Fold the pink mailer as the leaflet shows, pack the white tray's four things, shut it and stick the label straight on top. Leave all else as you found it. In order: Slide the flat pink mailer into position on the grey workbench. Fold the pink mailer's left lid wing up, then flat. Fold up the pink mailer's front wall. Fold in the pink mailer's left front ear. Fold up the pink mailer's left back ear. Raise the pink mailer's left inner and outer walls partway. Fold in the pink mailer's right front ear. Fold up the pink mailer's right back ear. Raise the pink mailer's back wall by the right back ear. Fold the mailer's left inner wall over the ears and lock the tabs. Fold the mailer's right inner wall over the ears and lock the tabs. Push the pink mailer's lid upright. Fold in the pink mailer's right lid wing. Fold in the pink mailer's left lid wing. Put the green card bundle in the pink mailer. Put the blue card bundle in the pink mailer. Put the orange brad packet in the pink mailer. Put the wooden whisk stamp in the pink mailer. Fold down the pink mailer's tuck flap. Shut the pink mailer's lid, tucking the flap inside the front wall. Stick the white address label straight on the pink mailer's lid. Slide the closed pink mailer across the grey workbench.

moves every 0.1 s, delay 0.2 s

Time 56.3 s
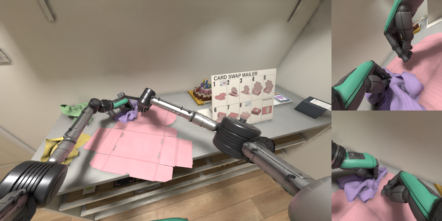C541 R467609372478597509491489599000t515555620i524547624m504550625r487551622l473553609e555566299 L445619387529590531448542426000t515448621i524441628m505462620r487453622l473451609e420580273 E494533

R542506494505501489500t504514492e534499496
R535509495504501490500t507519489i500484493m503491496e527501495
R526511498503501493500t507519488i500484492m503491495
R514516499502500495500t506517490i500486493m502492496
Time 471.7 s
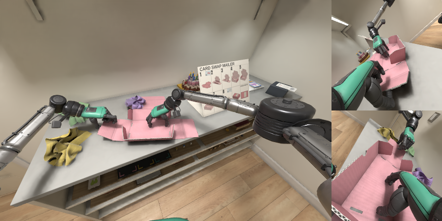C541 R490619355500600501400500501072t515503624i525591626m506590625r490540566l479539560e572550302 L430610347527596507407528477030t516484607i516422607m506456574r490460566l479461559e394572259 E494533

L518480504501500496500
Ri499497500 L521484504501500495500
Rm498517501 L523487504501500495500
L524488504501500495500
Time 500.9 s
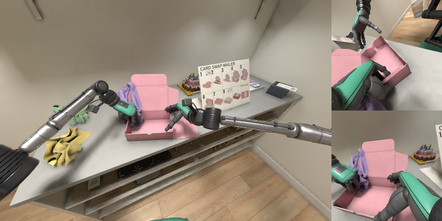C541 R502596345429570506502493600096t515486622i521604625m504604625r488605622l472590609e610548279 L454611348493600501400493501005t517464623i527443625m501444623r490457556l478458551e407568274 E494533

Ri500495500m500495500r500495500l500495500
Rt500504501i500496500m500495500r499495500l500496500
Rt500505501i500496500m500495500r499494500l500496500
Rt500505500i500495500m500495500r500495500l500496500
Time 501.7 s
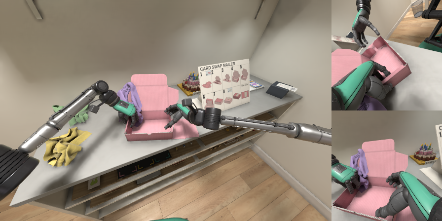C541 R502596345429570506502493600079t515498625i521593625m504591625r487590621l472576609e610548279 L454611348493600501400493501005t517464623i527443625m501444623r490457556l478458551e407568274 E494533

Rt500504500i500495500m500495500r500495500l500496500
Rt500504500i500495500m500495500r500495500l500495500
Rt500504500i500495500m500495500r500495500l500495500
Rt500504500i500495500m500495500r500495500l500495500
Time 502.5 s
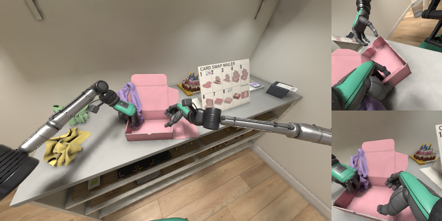C541 R502596345429570506502493600056t515508625i521580625m504578625r487577621l473563610e610548279 L454611348493600501400493501005t517464623i527443625m501444623r490457556l478458551e407568274 E494533

Rt500505500i500495500m500495500r500495500l500494500
Rt500506500i500495500m500495500r500495500l500494500
Rt500506500i500495500m500495500r500495500l500495500
Rt500507500i501495500m500495500r500495500
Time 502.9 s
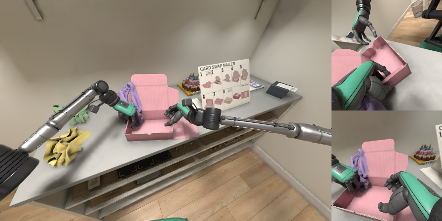C541 R502596345429570506502493600043t515514625i520573625m504572625r487571621l472556610e610548279 L454611348493600501400493501005t517464623i527443625m501444623r490457556l478458551e407568274 E494533

Rt500507500i501495500m500495500r500495500
Rt500507500i500495500m500495500r500495500
Rt500507500i500495500m500495500r500495500
Rt500507500i500495500m500495500r500495500
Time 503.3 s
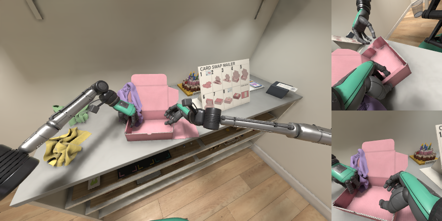C541 R502596345429570506502493600029t515522625i521567625m504565625r487564621l472553610e610548279 L454611348493600501400493501005t517464623i527443625m501444623r490457556l478458551e407568274 E494533

Rt500507500i500495500m500495500r500495500
Rt500507500i500495500m500495500r500495500
Rt500506500i500494500m500495500r500495500
Rt500506500i500494500m500495500r500495500
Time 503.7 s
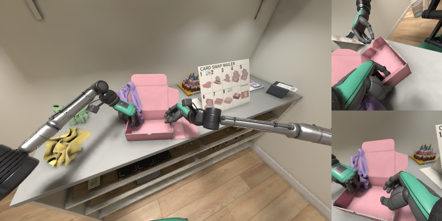C541 R502596345429570506502493600014t515531625i521561626m504559625r487558622l472553610e610548279 L454611348493600501400493501005t517464623i527443625m501444623r490457556l478458551e407568274 E494533

Rt500506500i500494500m500495500r500495500
Rt500506500i500494500m500495500r500496500
Rt500506500i500495500
Rt500507498i499495498m500498499
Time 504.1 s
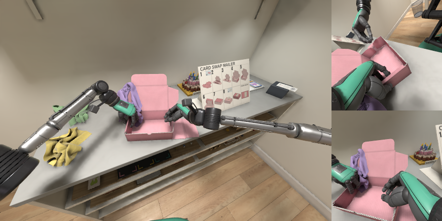C541 R502596345429570506502493600000t516538625i521554626m504553626r487552622l472553610e610548279 L454611348493600501400493501005t517464623i527443625m501444623r490457556l478458551e407568274 E494533

Rt502521492i499488495m500494497
R494498497503500496500t504531485i498483492m500491496
R484496491507500490500t506540475i498476488m501489494
R476495487511500485500t505533480i496479489m501491495
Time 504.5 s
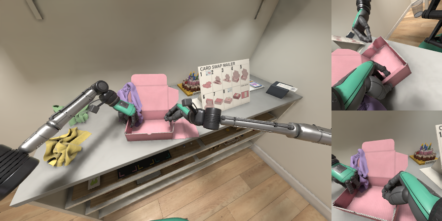C541 R501596344431572507502492600000t515545623i523551626m504549624r487551622l472553610e610548279 L454611348493600501400493501005t517464623i527443625m501444623r490457556l478458551e407568274 E494533

R474495486512500484500t505528483i496479490m500492496
R474495486512499484500t505531481i497477488m498491495e474501523
R474495486512499483500t504525486i497480491m500493496e470499525
R473495486512500483500t504519490i498484493m501496497e465498526
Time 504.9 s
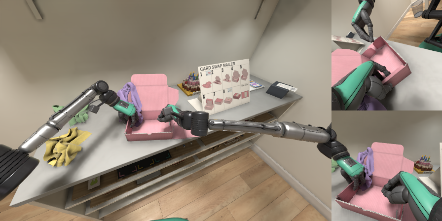C541 R492594339447583519498476597000t514549622i522552626m504548624r487551622l472553610e601550287 L454611348493600501400493501005t517464623i527443625m501444623r490457556l478458551e407568274 E494533

R473496485512500483500t504516492i499486494m502497498
R473495485512499483500t504522488i497482492m501495497
R474496485512499483500t505527484i495480490m501492496
R474497487512500484500t505529483i495479490
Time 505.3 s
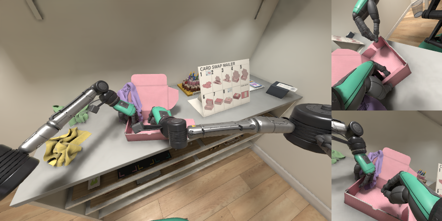C541 R482592333468588534489461591000t515550622i524551626m504548624r487551622l472553610e586550297 L454611348493600501400493501005t517464623i527443625m501444623r490457556l478458551e407568274 E494533

R475498487511500485500t505529482i497478489e454496515
R481498490508500489500t505528483
R491498495504500494500t504525485i497480490m500493496
Ri497479490
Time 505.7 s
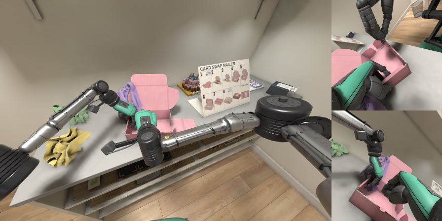C541 R473591328486587548479450584000t515550622i522553626m505549624r487551622l472553610e568548303 L454611348493600501400493501005t517464623i527443625m501444623r490457556l478458551e408568274 E494533

Rt505526484m500492496
Rt505528483i497478489
R494502502t505527484i496479490
R485504505t505526484
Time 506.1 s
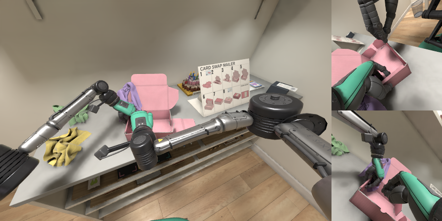C541 R472591328488587549479450584000t515551622i523552626m505549624r487551622l472553610e567548303 L454611348493600501400493501005t517464623i527443625m501444623r490457556l478458551e407568274 E494533

R476506507t505526485i497479490
R470508509t504525485i497480490
R472510508t504524486e474504500
R480512507t505525485i497479490
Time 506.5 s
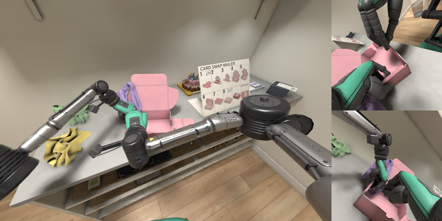C541 R464593331488587548479450584000t515550622i522553626m505549624r487551622l472553610e559551303 L454611348493600501400493501005t517464623i527443625m501444623r490457556l478458551e407568274 E494533

R488514506t505527483i498477489
R493516505
R497512503
R499506501t505527484
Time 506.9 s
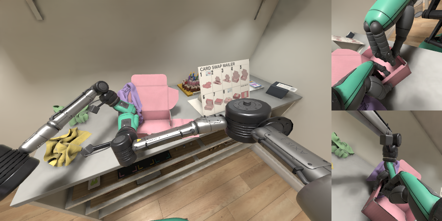C541 R457599333488587548479450584000t515551621i522553626m505549624r487551622l472553610e552554303 L454611349493600501400493501005t517464623i527443625m501444623r490457556l478458551e407568274 E494533

hold
Rt505526485i497478490
Rt505525485i498479490
Rt504522487i497481491m500493496
R500501501t504521488m500493497
R500505501t504524486i497480491m500493496
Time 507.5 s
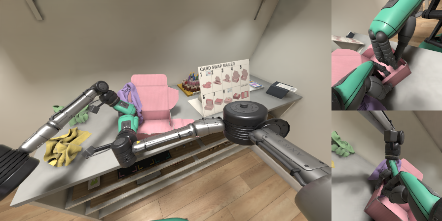C541 R457601333488587548479450584000t515551622i522553626m505549624r487551622l472553610e552554302 L454611349493600501400493501005t517464623i527443625m501444623r490457556l478458551e407568274 E494533

R500509500t504525485i496481491m500492496
R501510500t504523486m500493496 L500502500
R502513501t506528482i496477489m501490495r500496500l500496500
R503515501t505523486i497479490m501492496
